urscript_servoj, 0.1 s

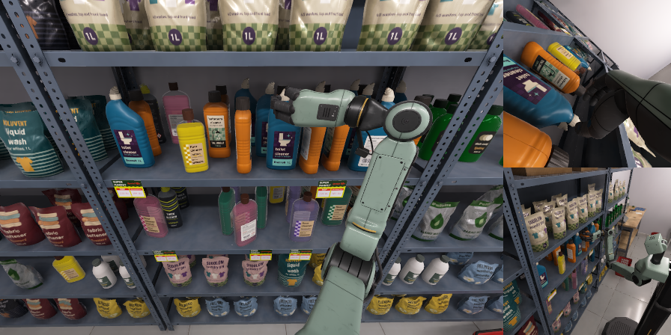R joints 35 62 103 90 -88 -106, 673 -107 1379, 96 29 4, -29 96 0, 53, tips 19 20 149, 30 92 150, 8 92 150, -14 49 79. Torso joints 509. Base. Head 0 31. Camera 120 0 1513, 85 0 -52, 0 -100 0
servoj([0.6191, 1.0891, 1.8033, 1.5623, -1.5401, -1.8450])
rq_move(138)
set_thumb([0.019, 0.020, 0.149])
set_index([0.030, 0.092, 0.150])
set_middle([0.008, 0.092, 0.150])
set_ring([-0.014, 0.049, 0.079])
set_torso([0.509])
set_base([0.000, 0.000, 0.0000])
set_head([-0.0003, 0.5495])

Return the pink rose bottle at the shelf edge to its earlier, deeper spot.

servoj([0.6424, 1.0794, 1.8476, 1.5851, -1.5456, -1.8102])
set_thumb([0.020, 0.020, 0.149])
set_ring([-0.013, 0.049, 0.079])
